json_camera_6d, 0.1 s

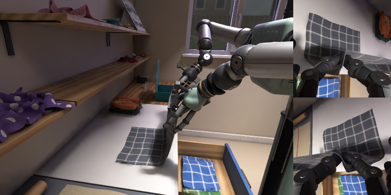R 150 -40 912, -71 70 -6, 15 23 96, 0, tips 0 -9 145, 23 77 145, 0 4 148, -23 78 145. L 98 48 652, -57 46 68, 15 -76 63, 0, tips 0 8 144, 23 -78 146, 0 -6 148, -23 -78 145. Base. Camera 1268, 2 -95 -32
{"right": {"position": [0.150, -0.040, 0.912], "rotation": [-0.690, -0.674, 0.264, 0.146, 0.228, 0.963], "gripper": 0.000, "thumb": [0.000, -0.009, 0.145], "index": [0.023, 0.077, 0.145], "middle": [0.000, 0.004, 0.148], "ring": [-0.023, 0.078, 0.145]}, "left": {"position": [0.098, 0.048, 0.652], "rotation": [-0.810, -0.459, -0.365, 0.146, -0.761, 0.632], "gripper": 0.000, "thumb": [0.000, 0.008, 0.144], "index": [0.023, -0.078, 0.146], "middle": [0.000, -0.006, 0.148], "ring": [-0.023, -0.078, 0.145]}, "base": [0.000, 0.000, 0.000]}

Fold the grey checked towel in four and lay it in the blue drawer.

{"right": {"position": [0.150, -0.041, 0.913], "rotation": [-0.690, -0.675, 0.262, 0.146, 0.225, 0.963], "gripper": 0.000, "thumb": [0.000, 0.025, 0.122], "index": [0.023, 0.077, 0.145], "middle": [0.000, -0.043, 0.106], "ring": [-0.023, 0.078, 0.145]}, "left": {"position": [0.097, 0.048, 0.651], "rotation": [-0.809, -0.461, -0.364, 0.145, -0.758, 0.636], "gripper": 0.000, "thumb": [0.000, -0.023, 0.123], "index": [0.023, -0.077, 0.146], "middle": [0.000, 0.041, 0.107], "ring": [-0.023, -0.078, 0.145]}, "base": [0.000, 0.000, 0.000]}
